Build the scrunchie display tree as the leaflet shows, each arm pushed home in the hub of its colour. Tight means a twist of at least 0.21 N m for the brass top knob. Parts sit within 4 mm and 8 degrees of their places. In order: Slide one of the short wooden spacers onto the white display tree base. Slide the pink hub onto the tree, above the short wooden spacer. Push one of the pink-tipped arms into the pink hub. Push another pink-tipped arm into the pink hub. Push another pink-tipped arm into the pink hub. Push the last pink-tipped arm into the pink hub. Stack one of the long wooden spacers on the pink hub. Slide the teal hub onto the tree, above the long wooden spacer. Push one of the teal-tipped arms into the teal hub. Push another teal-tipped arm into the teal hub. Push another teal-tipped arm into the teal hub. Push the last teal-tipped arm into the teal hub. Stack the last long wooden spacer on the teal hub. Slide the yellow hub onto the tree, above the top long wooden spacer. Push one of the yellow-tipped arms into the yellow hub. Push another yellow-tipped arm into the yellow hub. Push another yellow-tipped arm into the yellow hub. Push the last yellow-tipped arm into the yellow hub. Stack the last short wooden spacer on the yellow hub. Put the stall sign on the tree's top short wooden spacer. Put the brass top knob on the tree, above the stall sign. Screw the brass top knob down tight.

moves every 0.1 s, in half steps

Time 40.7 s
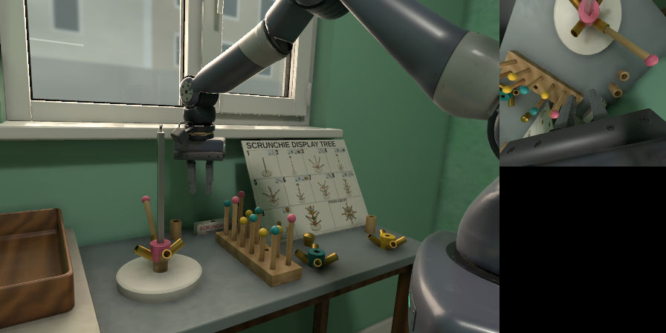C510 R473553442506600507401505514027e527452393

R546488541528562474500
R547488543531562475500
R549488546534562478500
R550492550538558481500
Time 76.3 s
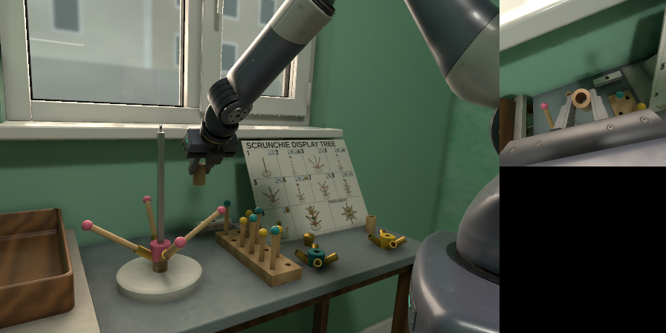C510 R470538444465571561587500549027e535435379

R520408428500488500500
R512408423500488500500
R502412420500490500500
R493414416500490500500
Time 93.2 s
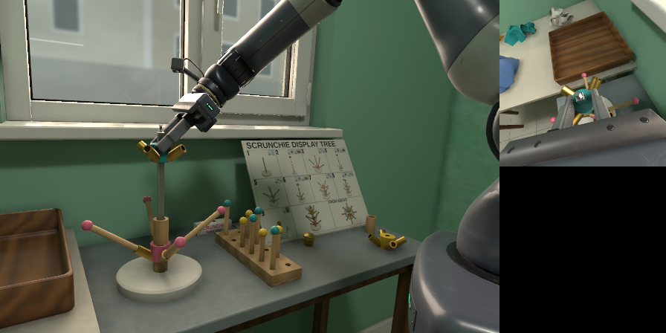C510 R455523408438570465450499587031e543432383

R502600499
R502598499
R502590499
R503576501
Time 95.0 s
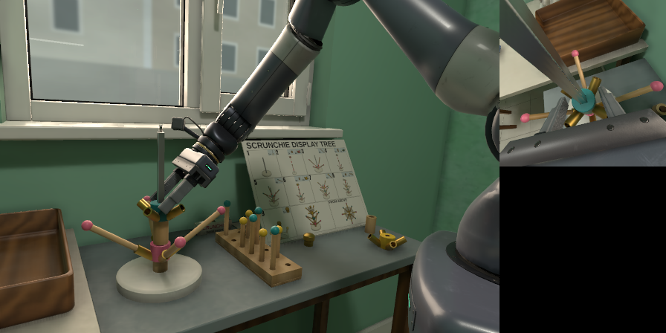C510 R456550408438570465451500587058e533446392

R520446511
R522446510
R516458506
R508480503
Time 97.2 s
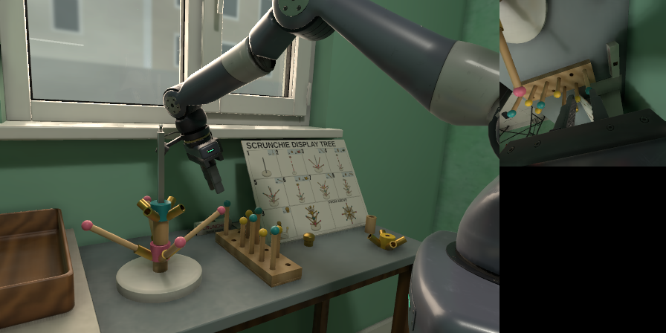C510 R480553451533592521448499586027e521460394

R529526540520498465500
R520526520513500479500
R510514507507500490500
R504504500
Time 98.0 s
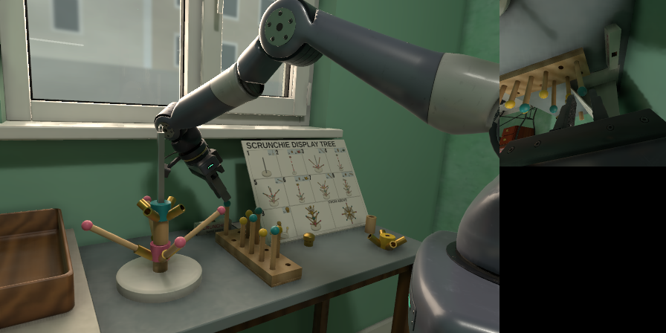C510 R485561457548582530448499585027e517471396

R514558507
R515566509
R513556505
R509536505
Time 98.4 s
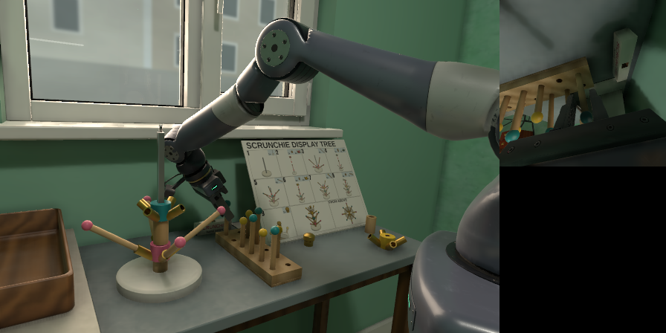C510 R487573458549582530448499585027e516478398

R505516502
R503504501
hold
hold
R502498499500500500473
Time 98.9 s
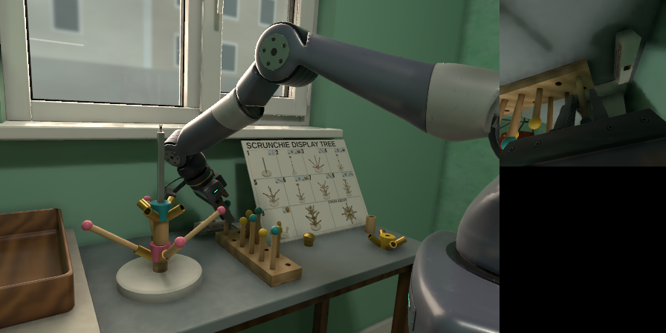C510 R488575459548582530448499585026e515479399

hold
hold
hold
hold
hold
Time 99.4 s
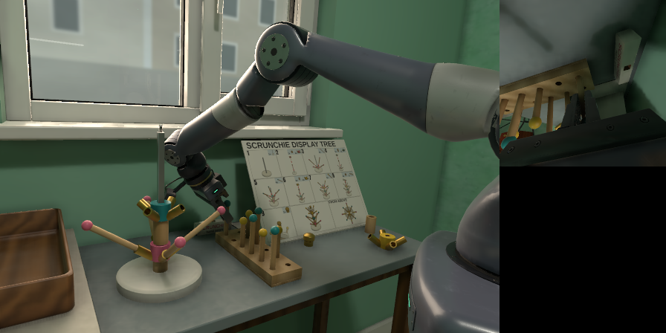C510 R488575459548582530448499585011e515479399

R502492499
R502480499
R503464497
R507450490
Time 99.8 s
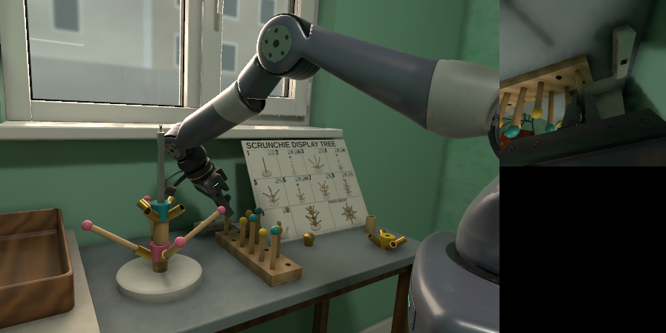C510 R488569458548582530448499585011e516476398

R512438473496500502500
R519428450492498501500
R513422435479492507500
R496426432459482516500
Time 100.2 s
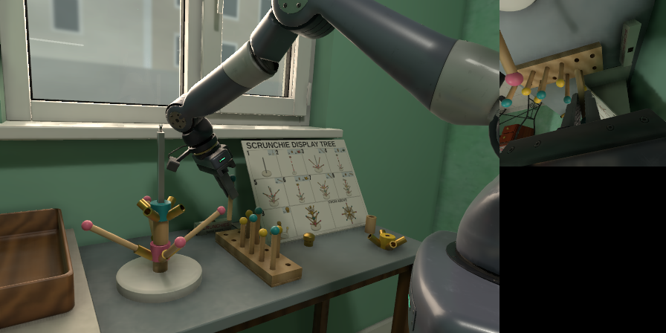C510 R490556449545585526445504584011e521459393

R476432441443476523500
R455442459438472528500
R439456475439472531500
R427466484441470535500
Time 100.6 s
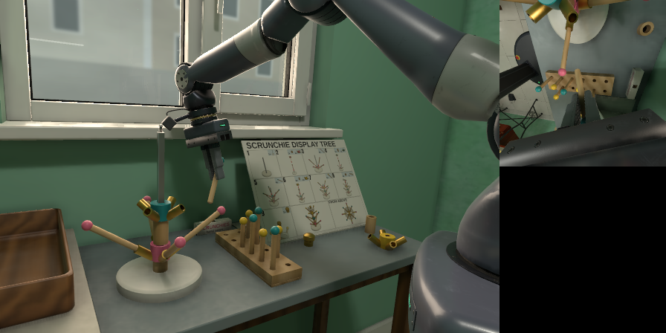C510 R480543439523597489425525561011e527453394

R425476489450472535500
R428488490459478531500
R443500486469484525500
R462510479479490518500
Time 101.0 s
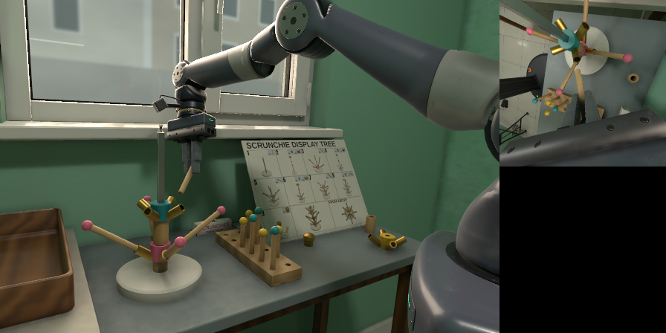C510 R466541436507594465412522542011e524466401

R481510482488494512500
R493506490
R499500498
hold
hold
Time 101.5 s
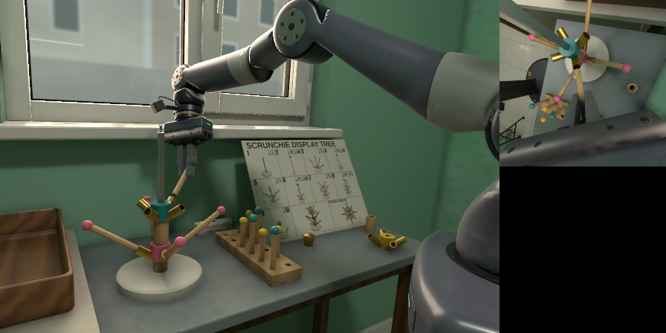C510 R464542435504592462411521540011e523469402

R501504493
R499508487
R497508484
R497510484
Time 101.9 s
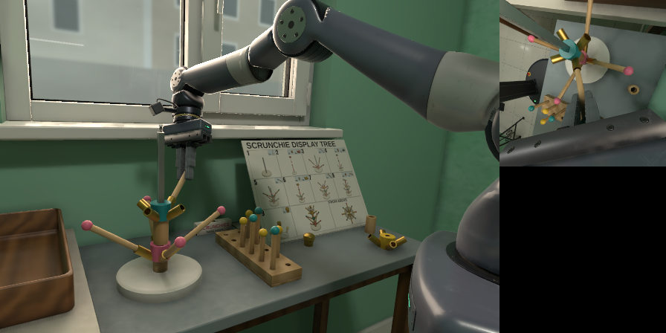C510 R464544432504592462411521540011e523468401

R496512482
R496512480
R495512478
R497512479
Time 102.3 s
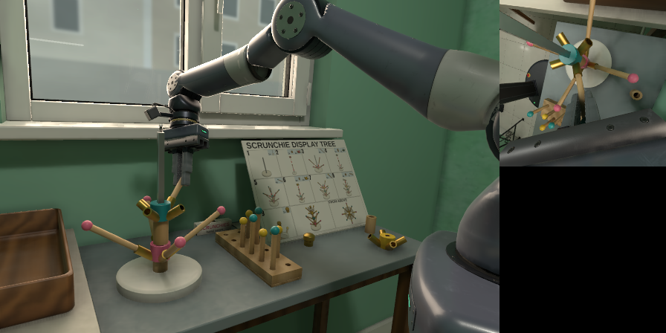C510 R462546429505592462411521540011e522467399

R499508487
hold
R501502497
R503500501
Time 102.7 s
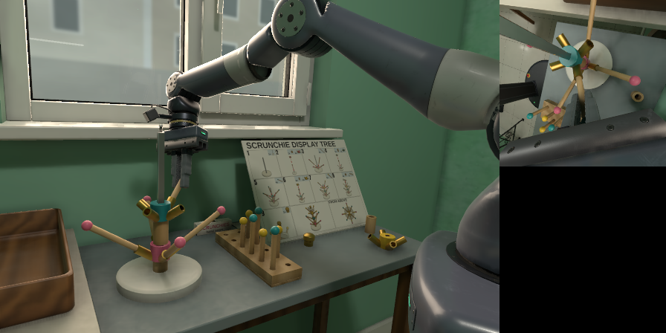C510 R462547428505592462411521540011e522466399

R503498501
hold
hold
hold
R502498499500498500516
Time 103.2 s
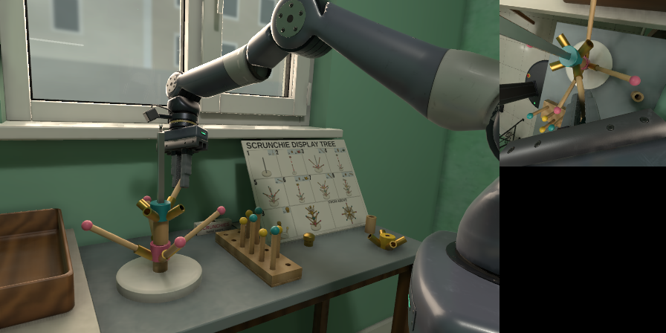C510 R462547428505592462411521540011e522466399

hold
hold
hold
hold
hold
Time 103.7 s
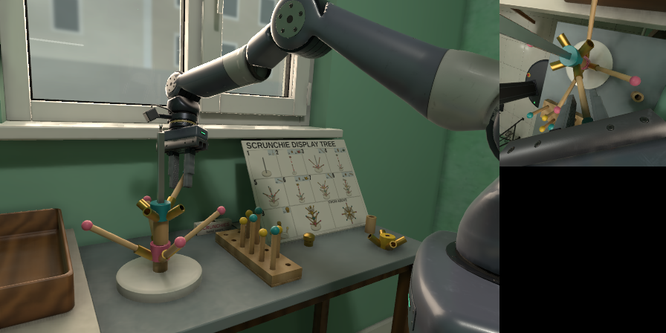C510 R462547428505592462410521539027e521466399

R499492498
R492478492
R492454486
R496430482
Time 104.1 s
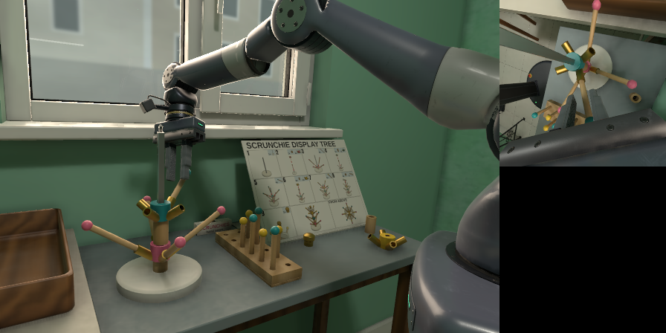C510 R461540426505592462410521539027e521465398

R525434493504502498500
R572460514507504495500
R603492535516510486500
R610516545534520472500
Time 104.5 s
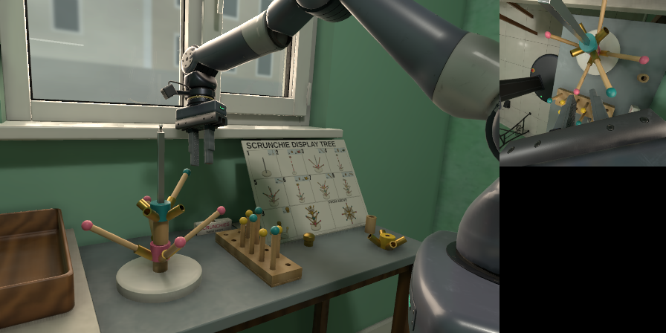C510 R473534429508594468413522544027e529452395

R605530545547526464500
R596538545554528463500
R587542543557528466500
R582550542561530469500
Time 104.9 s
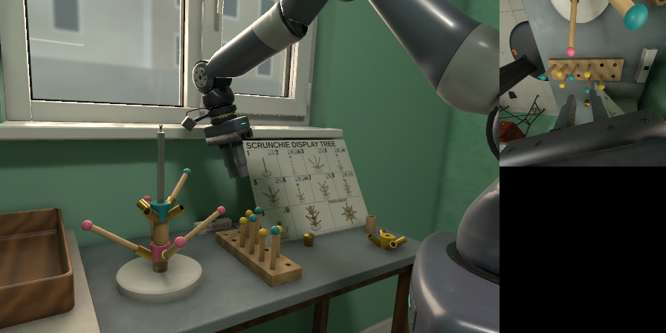C510 R496543440532595504434519572027e533444391

R573558537558526472500
R558562531549520478500
R540560522539516485500
R521546513525510491500
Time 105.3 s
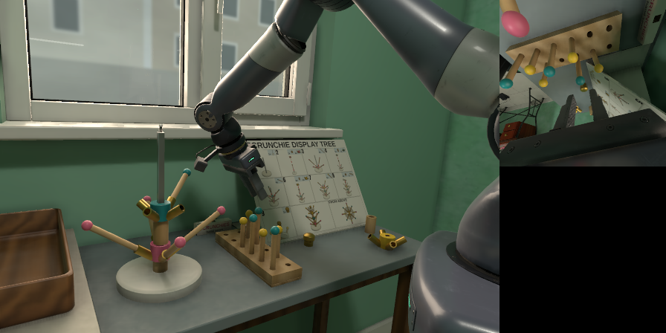C510 R507556446547584527447502585027e529448391

R509528505514504496500
hold
hold
R502498499
hold
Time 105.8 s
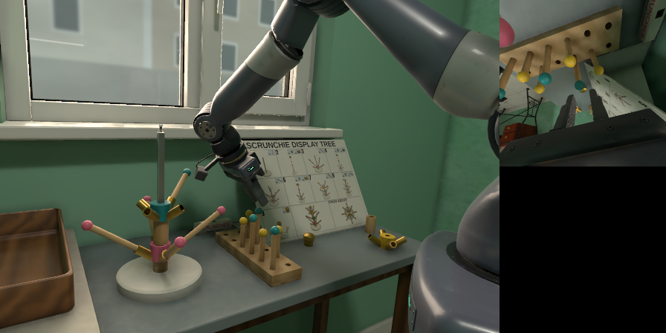C510 R508558447548582530448499585027e527451392

R502508499
R502526499
R502548499
R502564499
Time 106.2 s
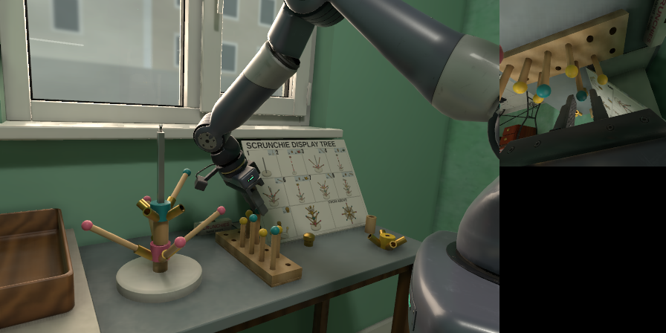C510 R508566447548582530448499585027e525454393

R501562497
R501548497
R502528499
hold
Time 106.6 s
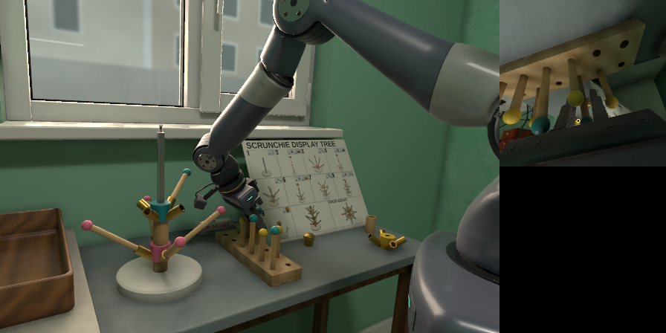C510 R508575446548582530448499585027e522461396

hold
hold
R502500499500500500473
hold
R502498499
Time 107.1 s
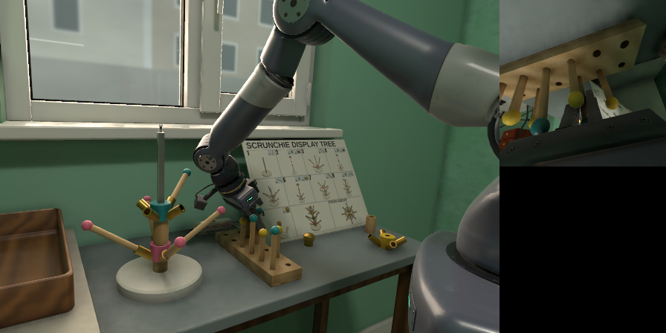C510 R508575446548582530448500585012e522461396

hold
hold
hold
R502492499
R502478499
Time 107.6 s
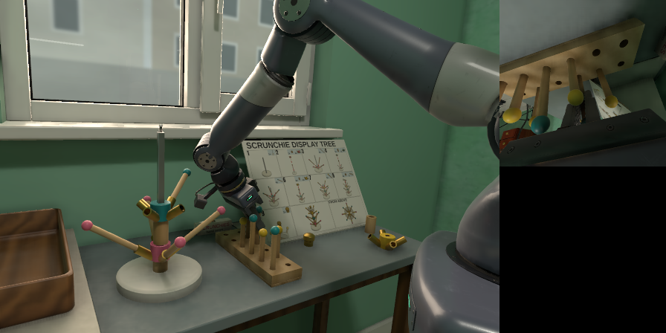C510 R508574446548582530448499585011e522461396

R502462499
R502450499
R499432494
R498410486
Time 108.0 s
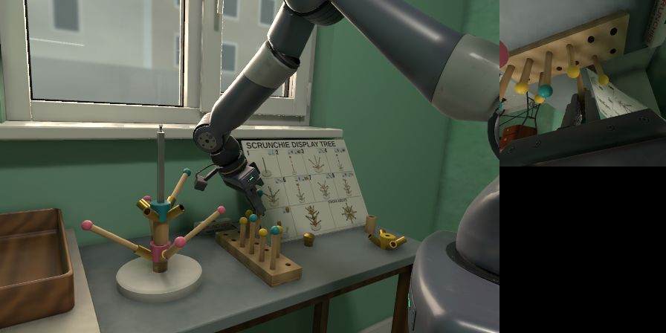C510 R507561446548582530448499585011e525454393

R493400468500506511500
R484402450503516527500
R475416434503528542500
R471440425499534553500
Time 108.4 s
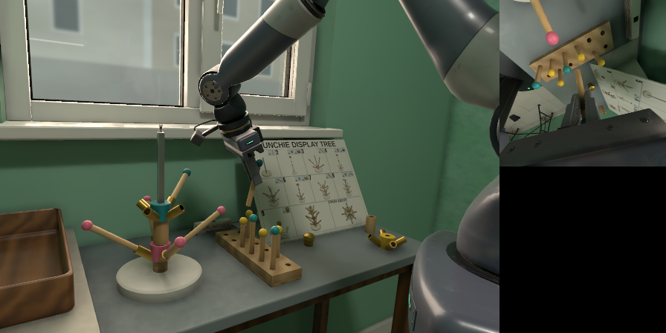C510 R503542434532591526462487592011e535436382

R468462422497538558500
R464474418494542562500
R458486416490542561500
R456496416486542557500
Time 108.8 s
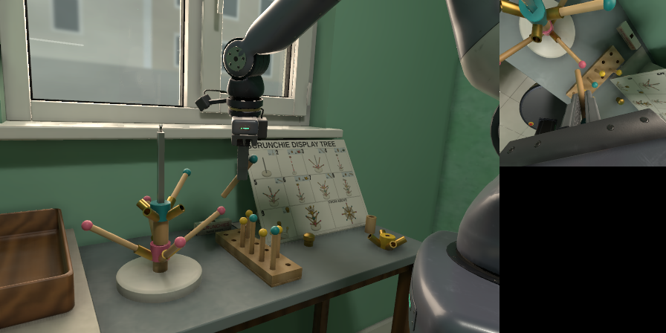C510 R495537416495598517499483599011e548424372

R454508420484538553500
R450518426483532547500
R453520444485526535500
R463520471490516522500
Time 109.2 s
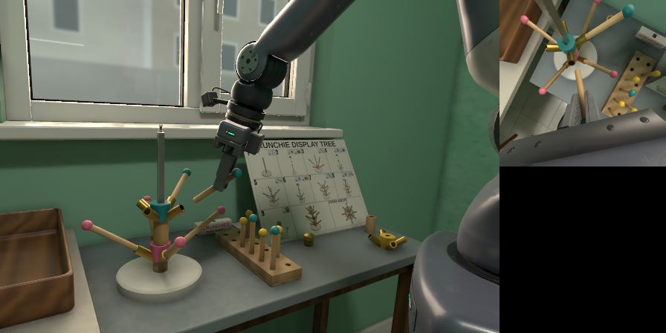C510 R485540402469595510524497597011e551421367

R477516488494508511500
R490508498
hold
hold
hold
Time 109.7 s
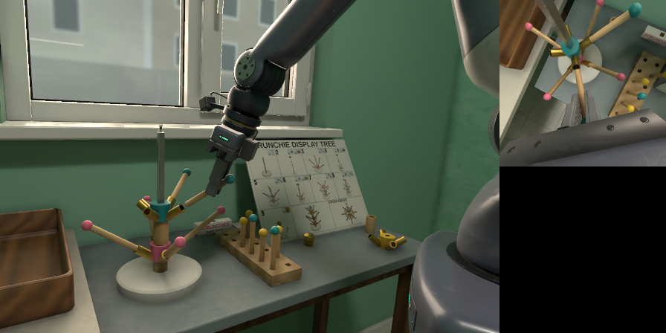C510 R483542402467594509526500596011e549423368

R496504500
R489508500
R486512502
R486512504
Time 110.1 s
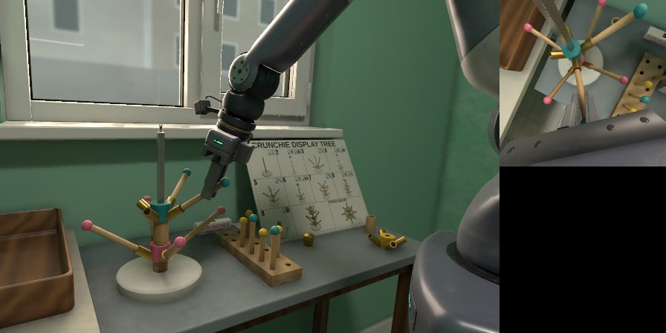C510 R480544402467594509526500596011e547424369

R485512505
R481512506
R478514505
R482514504
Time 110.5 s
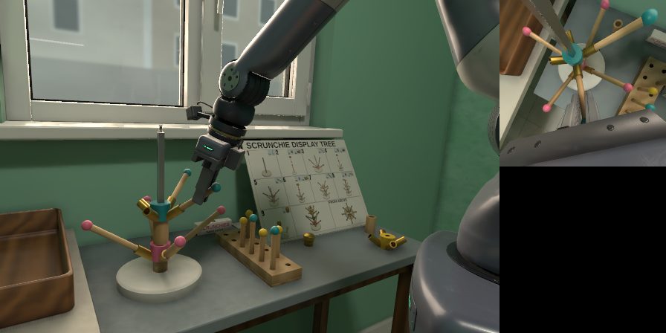C510 R476547403467594509526500596011e543427371

R490508502
hold
R498502501
R503498501
hold
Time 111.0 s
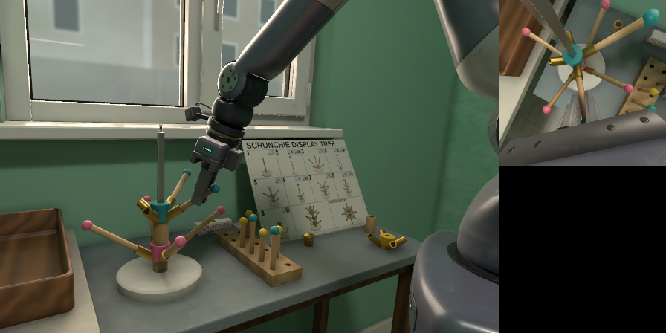C510 R476547403467594509526500596011e542427371

hold
hold
R502500499500500500516
hold
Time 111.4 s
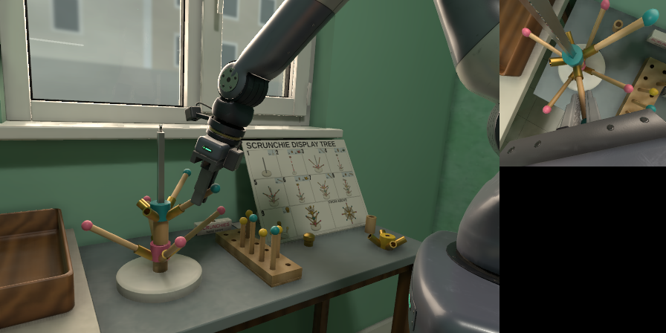C510 R476547403467594509526500596017e542427371

hold
hold
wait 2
R504490500
R510476498
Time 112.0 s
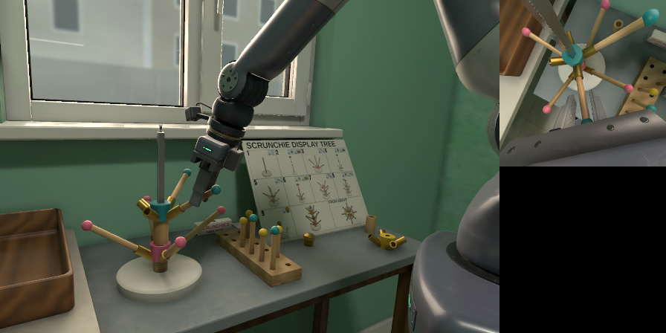C510 R476547403467594509526500596027e543427371

R517454495504496498500
R527434488509490491500
R536424478519482483500
R546426465529472472500
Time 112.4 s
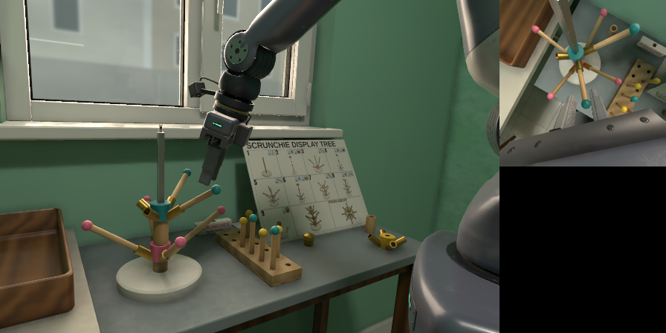C510 R481534400472595514519491598027e552420363

R551436453537464464500
R556450449539460459500
R561474455536460453500
R565506469533460450500
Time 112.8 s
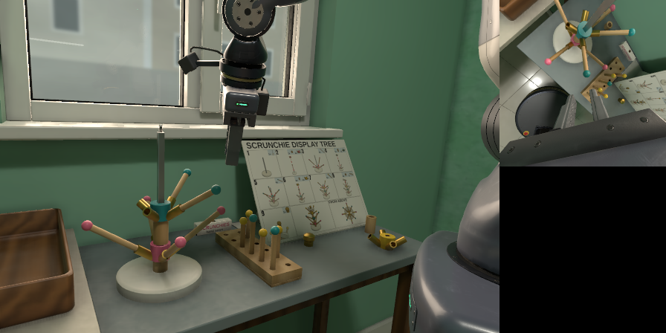C510 R493524390493593535484464592027e561416352

R560534491529462448500
R550550513527464447500
R540560531523466444500
R536564541522466440500
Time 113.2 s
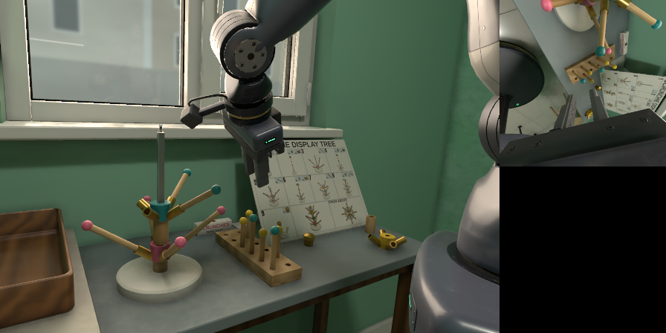C510 R504534392516582555445461574027e548420351

R529564546520468441500
R527564551517470440500
R523566553514476443500
R522566549512482449500
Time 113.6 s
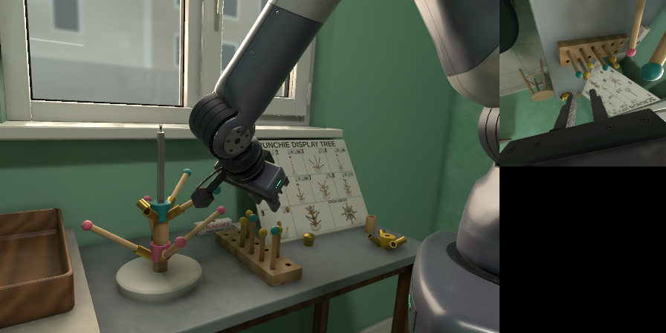C510 R510548403535562571418484555027e525435355

R518556540509486461500
R512538527505492476500
R508522514501496488500
R504510505
